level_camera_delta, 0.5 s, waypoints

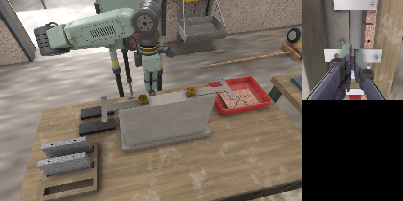R -19 462 483, 0 100 0, -19 0 98, 3. Base. Camera 711, -3 75 66, 100 4 0

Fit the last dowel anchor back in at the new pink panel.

R500557501500501499497 B500500500
